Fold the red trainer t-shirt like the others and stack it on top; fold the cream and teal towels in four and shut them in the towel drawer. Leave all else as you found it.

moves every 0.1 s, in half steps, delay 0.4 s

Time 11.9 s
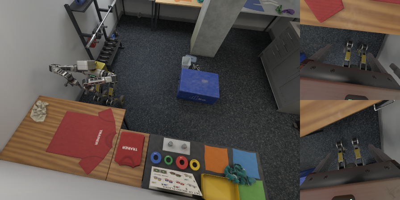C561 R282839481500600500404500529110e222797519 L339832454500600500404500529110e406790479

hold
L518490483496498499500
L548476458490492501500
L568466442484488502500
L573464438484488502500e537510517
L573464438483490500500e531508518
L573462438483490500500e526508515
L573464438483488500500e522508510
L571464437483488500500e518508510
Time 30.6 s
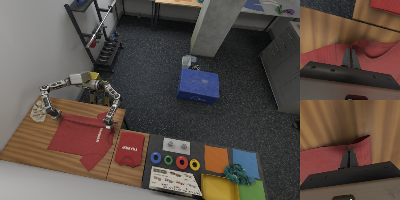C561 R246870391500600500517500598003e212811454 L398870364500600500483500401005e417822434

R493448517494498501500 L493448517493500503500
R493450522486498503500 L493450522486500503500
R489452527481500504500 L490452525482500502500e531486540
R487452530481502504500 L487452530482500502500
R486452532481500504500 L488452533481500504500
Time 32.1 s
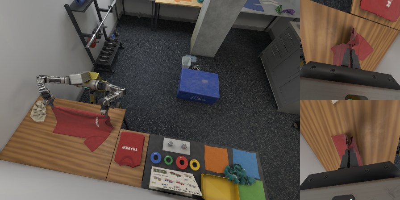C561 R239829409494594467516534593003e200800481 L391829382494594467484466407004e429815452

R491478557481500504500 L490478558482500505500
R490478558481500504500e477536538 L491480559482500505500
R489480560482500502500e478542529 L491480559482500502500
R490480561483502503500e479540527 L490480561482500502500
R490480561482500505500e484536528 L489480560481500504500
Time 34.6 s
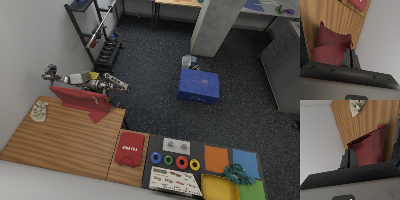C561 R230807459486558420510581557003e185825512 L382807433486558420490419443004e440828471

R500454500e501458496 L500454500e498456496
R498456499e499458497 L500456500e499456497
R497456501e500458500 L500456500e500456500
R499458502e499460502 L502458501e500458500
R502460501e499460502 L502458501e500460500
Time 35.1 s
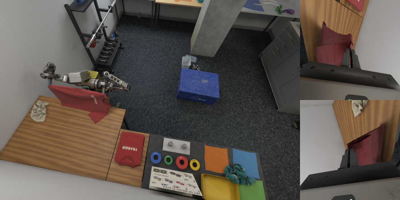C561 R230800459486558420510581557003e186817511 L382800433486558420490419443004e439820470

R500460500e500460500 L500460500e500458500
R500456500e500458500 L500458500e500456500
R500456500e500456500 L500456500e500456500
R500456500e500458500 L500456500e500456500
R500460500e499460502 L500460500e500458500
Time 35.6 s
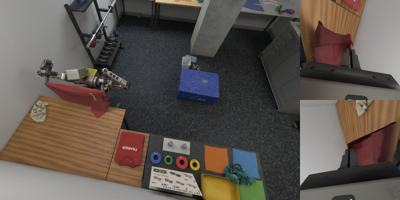C561 R230787459486558420510581557003e186803511 L382787433486558420490419443004e439806470

R500460500e499460502 L500460500e502460501
R500454500e500456500 L500456500e500456500
R499458502e500460500 L500458500e500458500
R499458502e500460500 L500458500e500458500
R500460500e499460502 L500458500e502460501
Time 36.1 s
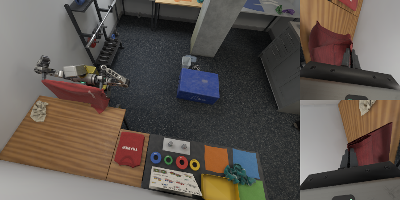C561 R230775459486558420510581557003e186791511 L382775433486558420490419443004e439794470

R500456500e499458502 L502456501e500456500
R500454500e500456500 L502456501e500456500
R500456500e500458500 L500458500e500458500
R500462500e499462502 L500460500e500460500
R500468500e498468506 L500468500e502466504
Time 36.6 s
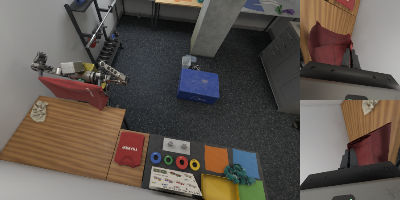C561 R230764459486558420510581557003e186782511 L382764433486558420490419443004e439785470

R500478500e498478506 L500478500e503476507
R500488500e499490502 L500488500e502488504
hold
hold
hold
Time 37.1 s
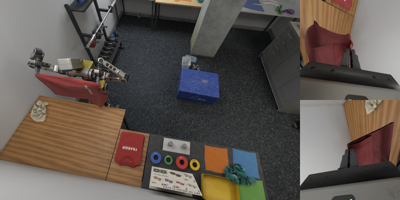C561 R230753459486558420510581557003e186770512 L382753433486558420490419443005e439773470

hold
hold
hold
hold
hold
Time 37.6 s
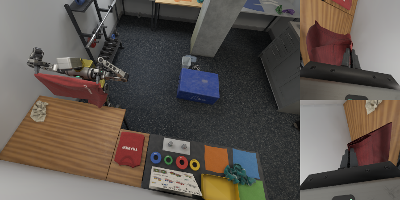C561 R230752459486558420510581557003e186770512 L382752433486558420490419443004e439773470

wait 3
B496500500
B484500500
B469500500
B457500500
B453500500
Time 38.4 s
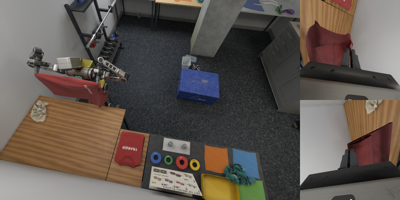C561 R230752459486558420510581557003e186770512 L382752433486558420490419443004e440773471

B457500500
B469500500
B486500500
hold
hold
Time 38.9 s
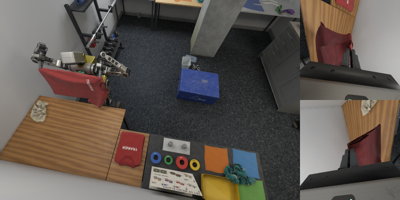C561 R233752481486558420510582557003e189770533 L386752455486558420490418443004e443773492

hold
hold
hold
hold
hold
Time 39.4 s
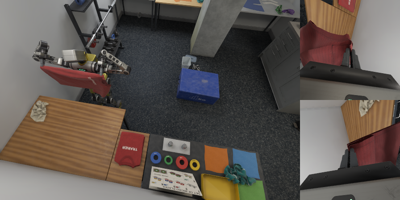C561 R234752483486558420510581557003e190770536 L386752457486558420490419443005e444773495

hold
R500500500 L500500500
R500506500e500506500 L500506500e500506500
R500518500e500518500 L500518500e500518500
R500528500e500528500 L500528500e500528500
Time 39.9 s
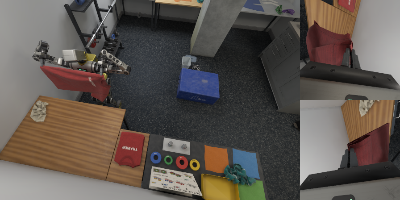C561 R234752484486558420510581557003e190770536 L386752458486558420490419443004e444773495

R500534500e500536500 L500536500e500536500
R500542500e499544502 L500544500e500544500
R500552500e498552503 L502552501e501550503
R500550500e498550503 L502548501e502548504
R499544502e499544502 L500542500e502542501
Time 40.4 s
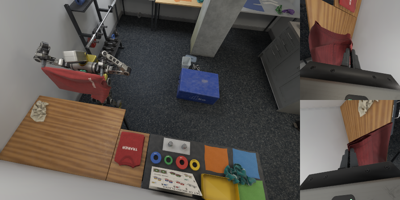C561 R234757484486558420510581557003e190773536 L386757458486558420490419443004e444776495

R499536502e500538500 L500536500e500536500
R500538500e500538500 L500538500e500538500
R500538500e500538500 L500538500e500538500
R500536500e500538500 L500538500e500536500
R500536500e500536500 L500536500e498536499
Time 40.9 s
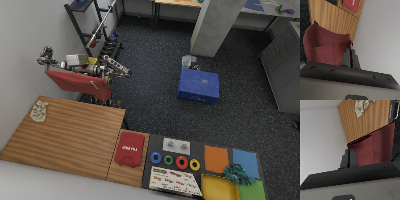C561 R234770484486558420510581557003e189786537 L386770458486558420490419443004e444789496

R500536500e500536500 L500536500e498536499
R500534500e500536500 L500536500e500536500
R500538500e500540500 L500538500e500540500
R500542500e500542500 L500540500e500542500
R498542499e500544500 L500542500e500542500
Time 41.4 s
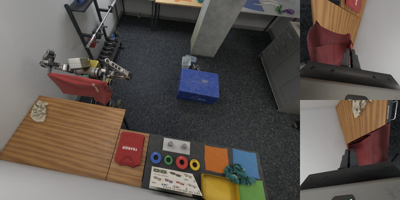C561 R234780484486558420510581557003e189796537 L386780458486558420490419443004e444799496

R499542502e500544500 L500542500e500544500
R499544502e500544500 L502544501e500544500
R500540500e500540500 L502540501e500540500
R500538500e500538500 L500538500e500538500
R500536500e500538500 L500536500e498536499
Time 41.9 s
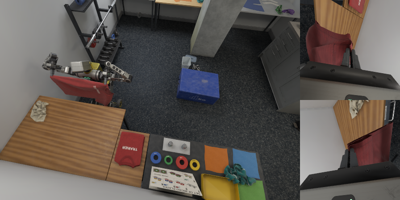C561 R234792484486558420510581557003e189810537 L386793458486558420490419443004e444813496

R500538500e500538500 L500538500e498538499
R500534500e501536498 L500534500e499536497
R500526500e502530494 L500526500e498530496
R500516500 L500516500e498518496
hold
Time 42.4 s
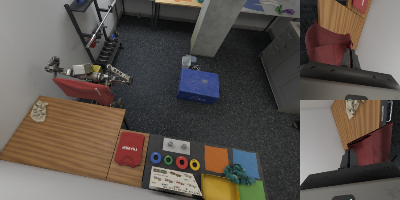C561 R234803484486558420510581557003e189820537 L386803458486558420490419443004e444823496

hold
hold
hold
hold
hold
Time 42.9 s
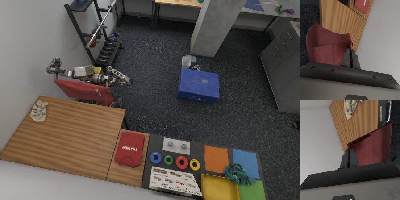C561 R234807484486558420510581557003e190824536 L386807458486558420490419443004e444827495

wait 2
B505500500
B517500500
B532500500
B545500500
B550500500
B548500500
B538500501
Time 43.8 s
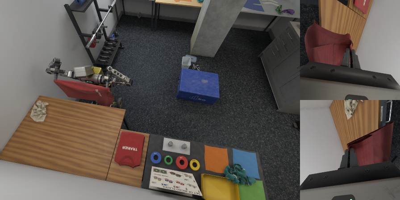C561 R234807482486558420510582557003e189824533 L386807455486558420490418443005e443828492

B522500501
hold
hold
hold
hold
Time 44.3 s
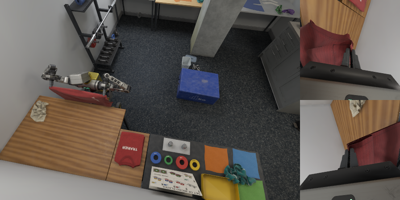C561 R229807455486558420510581557003e185824507 L382807429486558420490419443005e439828467

hold
hold
hold
hold
hold
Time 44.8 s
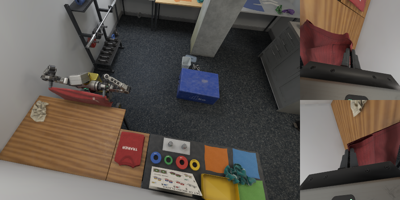C561 R229807456486558420510581557003e185824508 L382807430486558420490419443004e439828467

R497510479503500499500 L497510479503500499500
R495518458506500499500 L495518458506500499500
R494522448507500500500 L494522448508500498500
R495522451506500499500 L496522449507500497500
R495522451506500499500 L495520451506500499500
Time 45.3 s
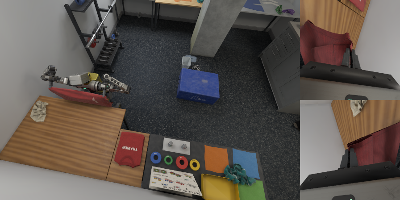C561 R229807456486558420510581557003e185824508 L382807430486558420490419443004e439828467

R493522449507500500500 L493520449506500499500
R493520449507500500500 L493520449506500499500
R492520451507500497500 L495520451507500500500
R494520452507500497500 L495520451508500498500
R495520451506500499500 L495522451507500497500
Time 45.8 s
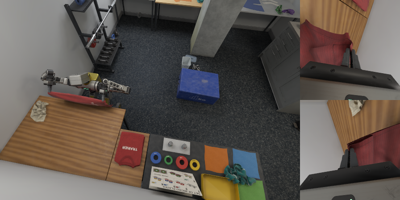C561 R228813443487563424511578562003e185825505 L380813417486563424489423438004e439829465

R495522451506500499500 L495522451506498499500
R494522452507500500500 L495520451506498499500
R493520449507500500500e503488481 L493520449506500499500
R493520449506500499500 L494520448506500499500
R494520452506500499500 L495520451506500499500e490486483
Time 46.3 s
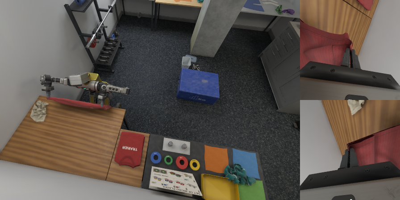C561 R226818429488569428512573568003e185824500 L378819403487569429488428432005e437828461

R494522452508500498500 L495522451508500498500
R495522451506500499500 L496522452508500498500
R494524452506500499500 L494524452506500499500
R492526454506500499500 L495526453503500499500
R494528455 L495528453503500499500
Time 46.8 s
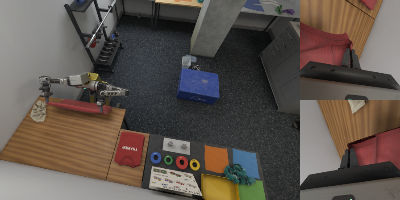C561 R224824416488573433512568572003e186822494 L377825389488573433488432428005e435825455

R495530453503500499500 L495530453503500499500
R494530455503500499500 L494530455503500499500
R494532455503500499500 L496530456503500499500
R496532456503500499500 L493530457503500499500
R496532456e508496477 L494532455503500499500
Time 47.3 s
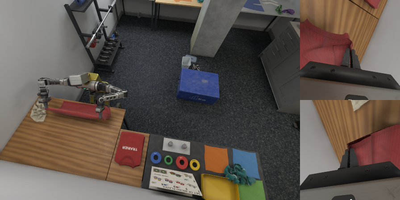C561 R223832401489577437513563576003e187821485 L375832375489577438487437424004e431823448

R496532456503500499500 L496532456503500499500
R493530457503500499500 L496532456503500499500
R493532457503500499500 L494532455
R494532455503500499500 L494532455501500498500
R496532456503500499500 L496532456503500499500e480494477
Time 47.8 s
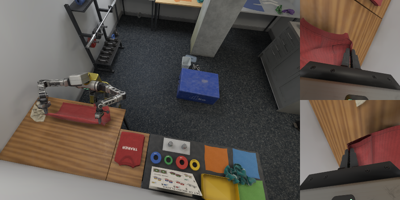C561 R221841389490579440513561578003e189821478 L373841362489579440486439422004e427824442

R496532456503500499500 L496532456503500499500e478496475
R494532455503500499500 L496530456503500499500
R494532455503500499500 L496532456
R496532456503500499500 L494532455503500499500
R495532458503500499500 L494532455
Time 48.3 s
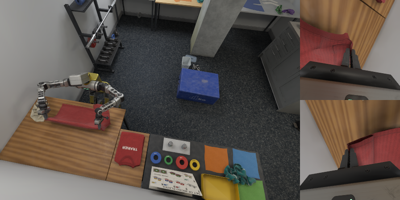C561 R220850377490581442514559580003e193823469 L372850350490581443486442420004e422824435

R494532455503500499500 L494532455503500499500
R494532455503500499500 L496532456
R494532455503502499500 L496532456503500499500
R493532457 L494532455
R493532457502500501500 L491534456501500498500
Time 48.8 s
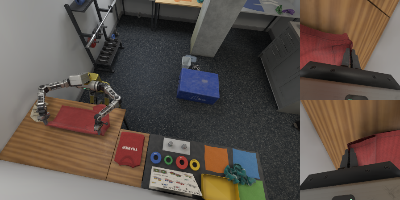C561 R218859365491583445514556582003e197825460 L370859338490583445486444418004e414826427

R493534457 L493534457
R493532457 L493532457
R493530457500500500500 L493530457500500500500
R492528458503500499500 L492528458502500501500
R494524459 L494524459
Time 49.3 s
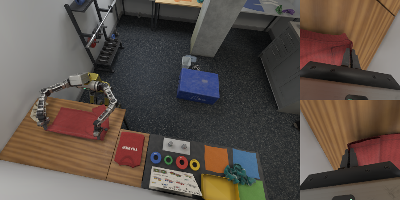C561 R216868352491584447514554583003e205829450 L368868326491584447485446417004e404829419

R492522461 L495520461
R493518464 L494516462
R495514468 L493514467
R496508481 L498510482
hold
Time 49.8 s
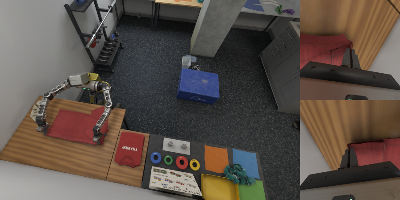C561 R215875342491585448515553584003e213832442 L367875315490585448486447416004e392833413

R500498500
hold
hold
hold
hold
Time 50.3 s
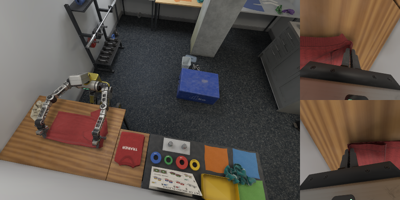C561 R214878335491585448514553584003e222835436 L366878309490585448485447417004e379836410

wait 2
R500498500500500500512 L500496500501500498511
R500496500500500500527 L501494498501498498526
R500494500 L498492499
R502488501500500500510 L500490500500500500510
R501474503 L501474503
R500460507 L501458506
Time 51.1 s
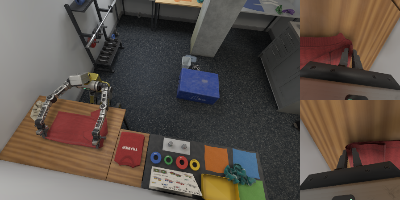C561 R213878335491585448514553583029e222835436 L366878309491585448485447416028e378835409

R503454517503500499500 L503452517503500499500
R505454528508500498500 L505456528508500498500
R505456535511500498500 L505456535509500497500
R505458535508500498500 L503458538508500498500
R506476541510500499500 L499476552510500499500
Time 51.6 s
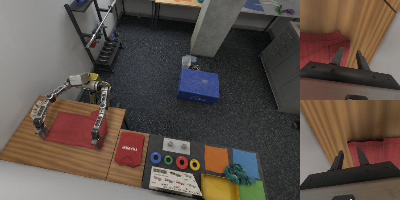C561 R214871337491585448514553584040e221832437 L366871310491585448486447416040e378833410

R506494548511500498500 L490496568513500499500
R508504553512500496500 L486504582513500499500
R507506558514500497500e465488530 L482504594514500497500e568484536
R509504562516500498500 L483506600514500497500
R508504563514500497500 L482506601516500498500
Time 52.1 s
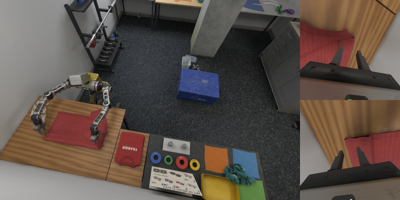C561 R216862348492590456515544588040e214825443 L366862324493590457485456411040e393825415

R508504563515500496500 L483506600516500498500
R508504563515500496500 L482504599516500498500
R509504562516500498500 L482502599516500498500
R508504563516500498500 L481504600516500498500
R508504563514500497500 L482504601516500498500
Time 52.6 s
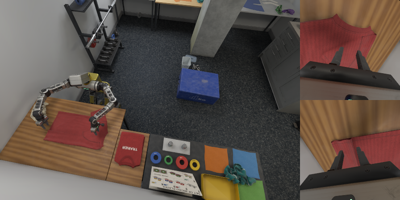C561 R217863363494594467516534593040e207824450 L362863347495594467484466407040e406823422

R509502562514500497500 L482504601517500500500e520492521
R509502562517500497500 L481504600518500498500
R508504563517500497500 L482504599517500497500
R506504562514500497500 L482502599516500498500
R508502563514500497500 L481502600516500498500
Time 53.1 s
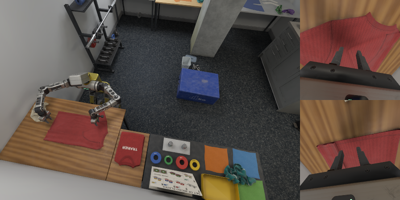C561 R220864380496598480517521596040e200823458 L358864374497598479484479404040e415822429

R509502562514500497500e485498526 L481502600516500498500
R509504562514500497500e487494527 L481502600516500498500
R506524555513500499500e485508526 L487522588513500499500
R505558539e484526520 L497558565
R504564522e486526517 L502564540
